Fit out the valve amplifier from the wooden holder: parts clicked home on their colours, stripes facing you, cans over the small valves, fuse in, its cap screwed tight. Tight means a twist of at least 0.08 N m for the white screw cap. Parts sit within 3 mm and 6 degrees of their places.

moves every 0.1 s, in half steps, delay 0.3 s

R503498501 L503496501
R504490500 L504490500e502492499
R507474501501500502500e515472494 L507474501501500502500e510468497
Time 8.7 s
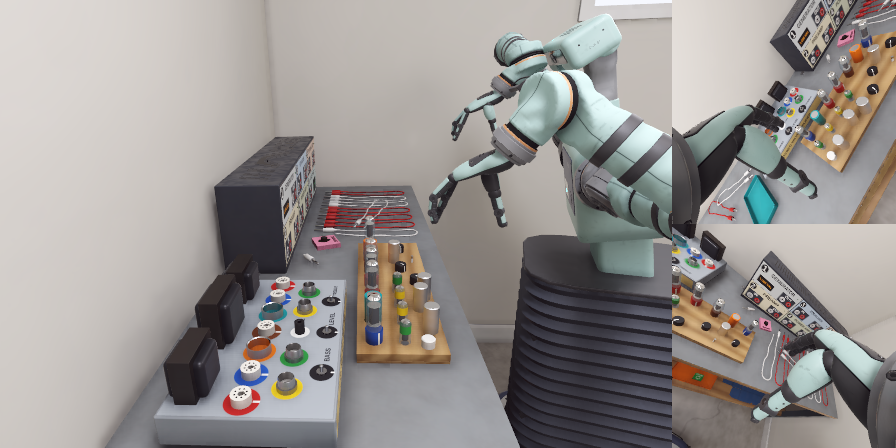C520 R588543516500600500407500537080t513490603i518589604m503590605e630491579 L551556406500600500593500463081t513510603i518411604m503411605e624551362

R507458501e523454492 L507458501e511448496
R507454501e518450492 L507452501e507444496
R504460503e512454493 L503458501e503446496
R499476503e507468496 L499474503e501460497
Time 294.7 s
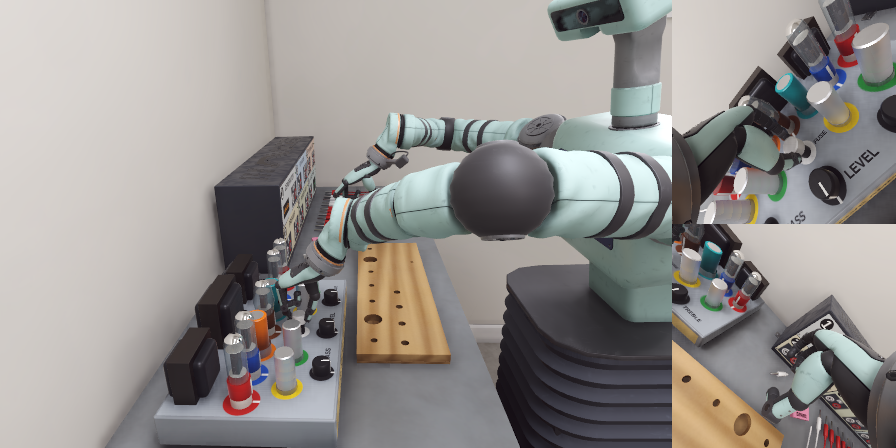C520 R512578488500600500400500505033t512508592i512571593m506536562e579545547 L482600409500600499598500481009t514475604i516445606m506462553e539527345

L508494507502540499500
hold
L511494508502504499500
Lt500478492
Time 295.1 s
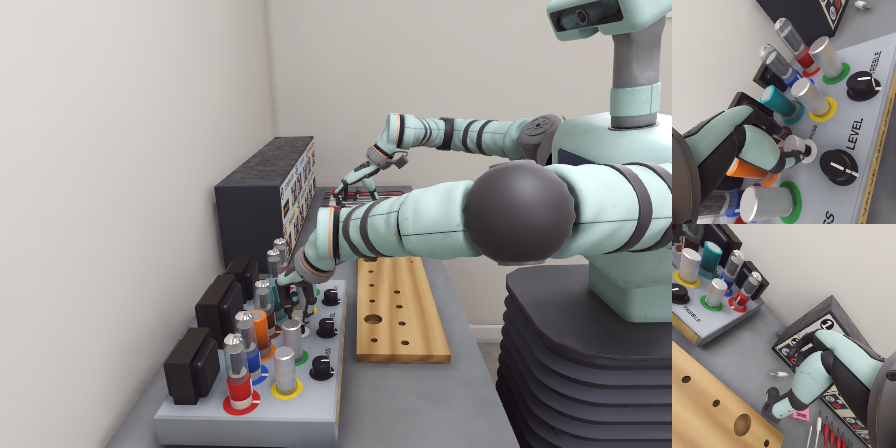C520 R511578488500600500400500505033t512508592i512571593m506536562e579545547 L481600408499600499581500442009t518475604i515445606m506462553e541530339

Lt499481493i501522491
Lt500492498i500509497
Lt501500500i501500500
Lt502501500i503499500
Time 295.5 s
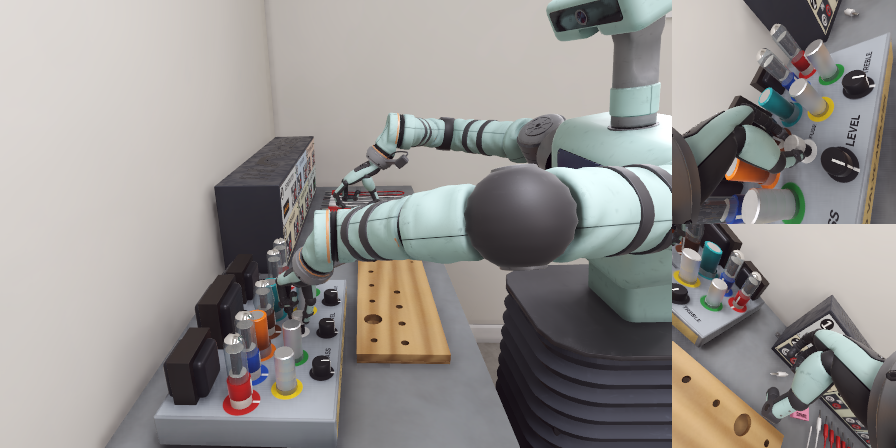C520 R511578488500600500400500505033t512508592i512571593m506536562e579544547 L481600408499600500579501439009t519475604i515445606m506462553e541531338

L506496503t501502500i502499500
Lt501502500i501499500
Lt500505500i501497500
Lt498505500i500496500m500501504
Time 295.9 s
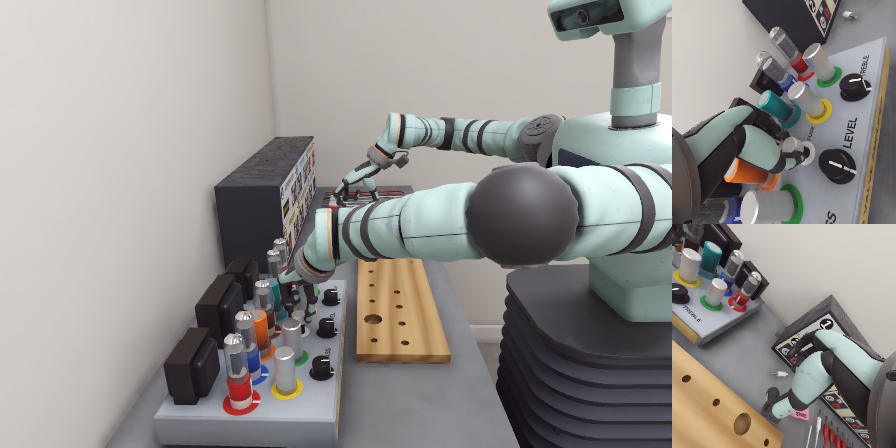C520 R512578488500600500400500505033t512508592i512571593m506536562e579544547 L482600409499600500579501439012t518477604i514442606m506462553e541531338

Lt496504500i499498499m500502506
Lt496502500i498499499m500501507
L502494499t496502500i498499500m500500505
L503474498t498507500i499493500m500499504
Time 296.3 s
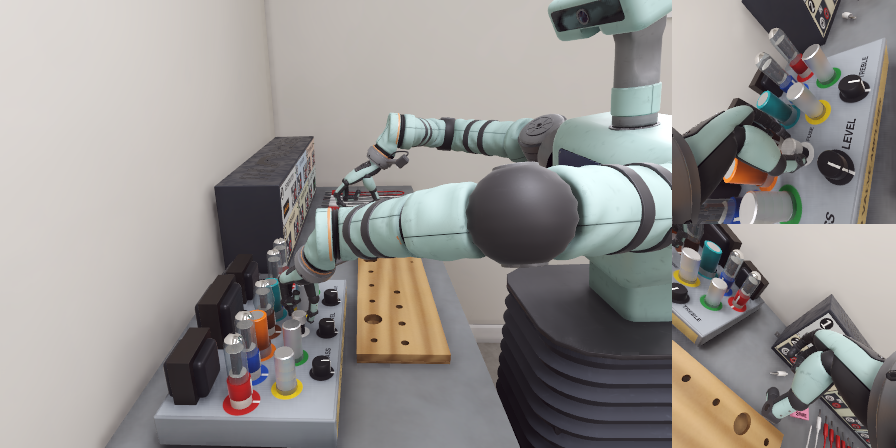C520 R512578488500600500400500505033t512508592i512571593m506536562e579545547 L482600409500600500579500439018t518481604i515439606m506463555e541531338

L506448494t498509500i499491500e505468497
L518440471499490498500t499508500
L534446442499476498500
L544456423500468500500
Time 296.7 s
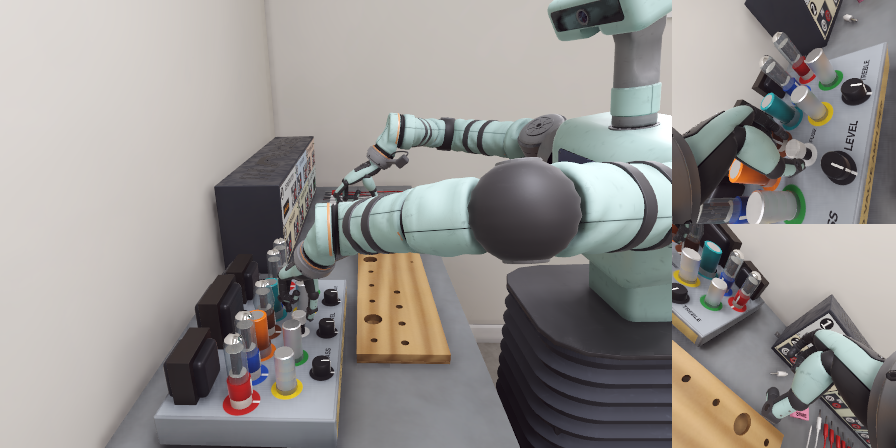C520 R512578488500600500400500505033t512508592i512571593m506536562e578545547 L482596409500600500579500439024t513486604i513435605m506463562e542530338

L549466416500464500500
L550472413499464498500
L549474416499464498500
L547474417499464498500
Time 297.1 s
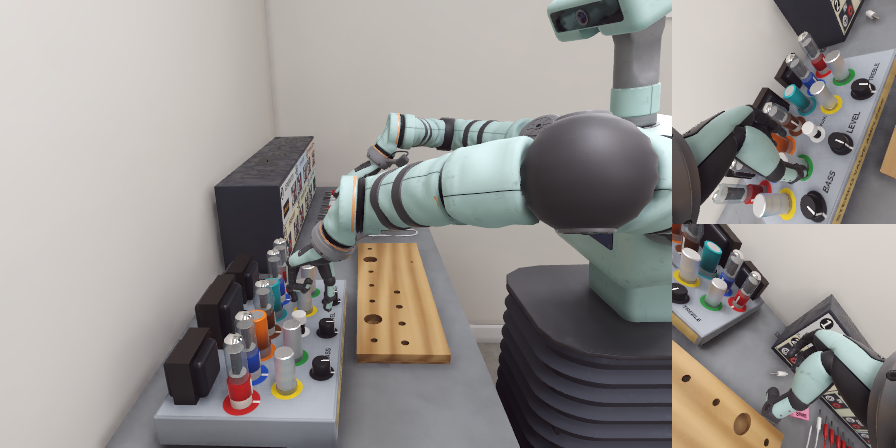C520 R512578488500600500400500505033t512508592i512571593m506536562e578545547 L489586396500600500589500455033t513492604i513430605m506463562e548520328

L547474417499464498500
L541476429499470498500
L533482448499476498500
L518490470497486499500
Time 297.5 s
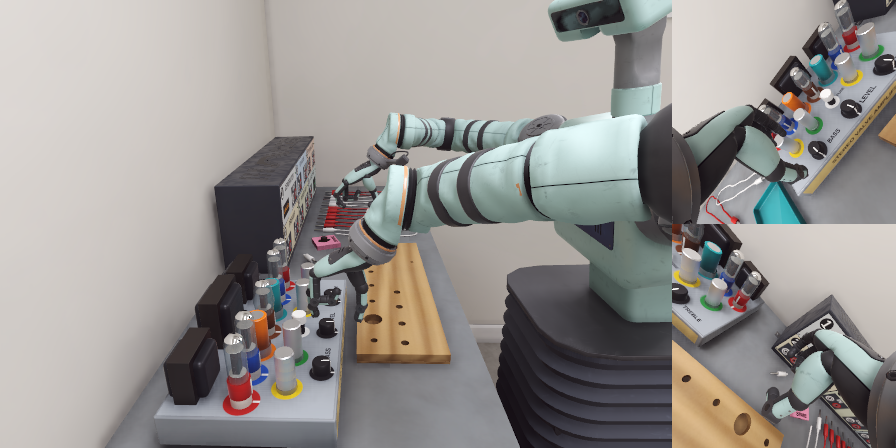C520 R512578488500600500400500505033t512508592i512571593m506536562e578545547 L500580378500600500598500480033t513492604i513430605m506463562e561514315

L506494490
hold
L503498501500500500500
hold
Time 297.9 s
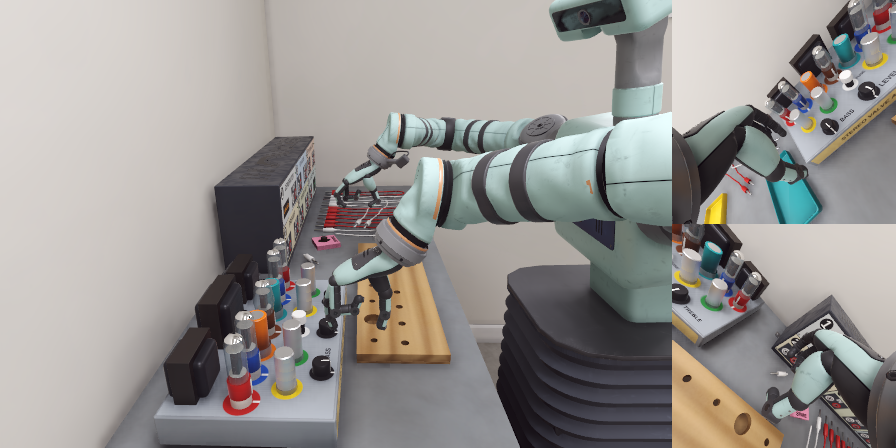C520 R512578488500600500400500505033t512508592i512571593m506536562e578545547 L505578368500600500600500495033t513492604i513430605m506463562e570513308

hold
L502496499
hold
hold
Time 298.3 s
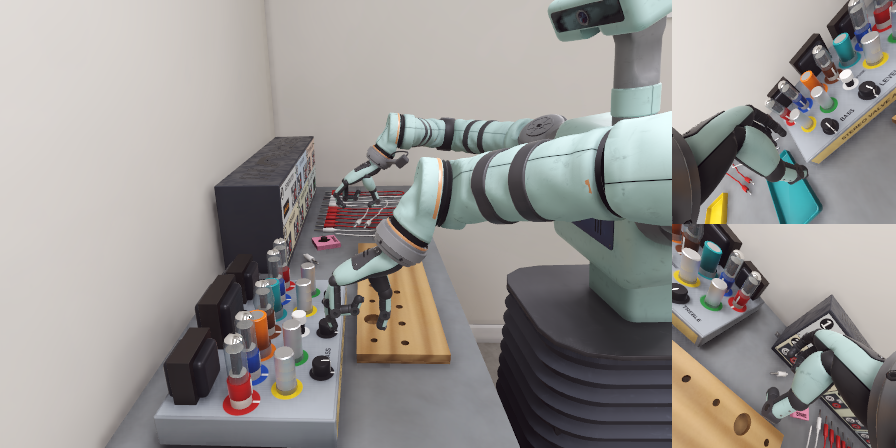C520 R512578488500600500400500505033t512508592i512571593m505536562e578545547 L505578369500600500600500495033t513492604i513430605m506463562e570513308

hold
hold
hold
hold
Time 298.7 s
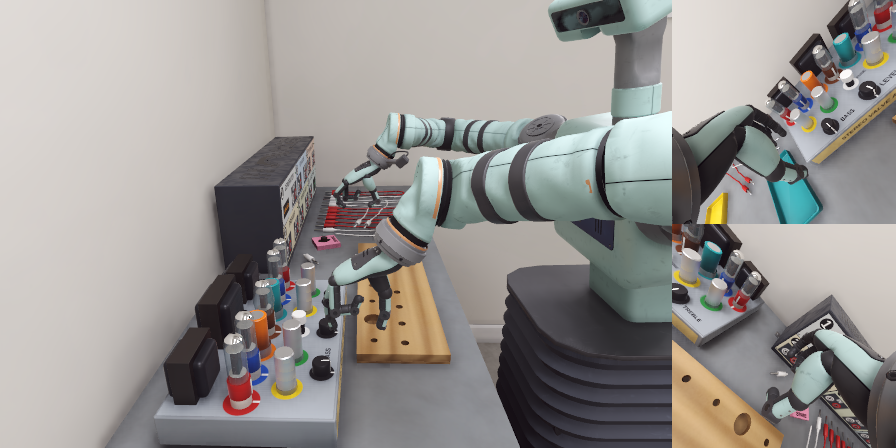C520 R512578488500600500400500505033t512508592i512571593m506536562e578545547 L505577368500600500600500495033t513492604i513430605m506463562e570513308

hold
hold
hold
hold
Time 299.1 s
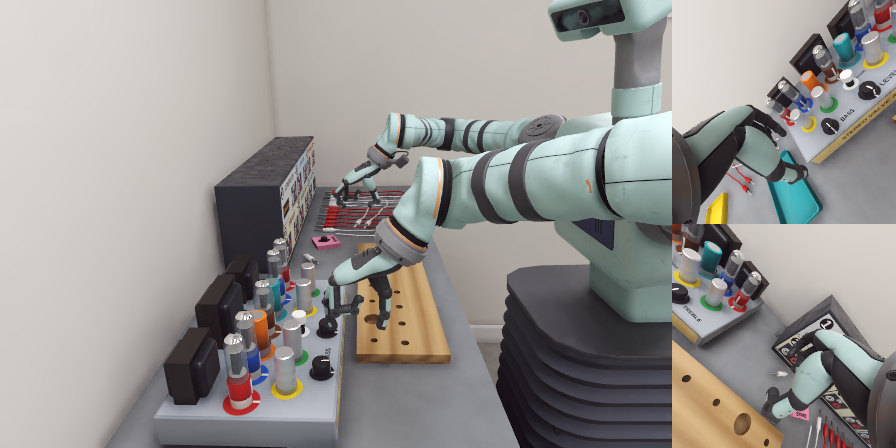C520 R512578488500600500400500505033t512508592i512571593m506536562e578545547 L505577368500600499600500495033t513492604i513430605m506463562e570513308

done
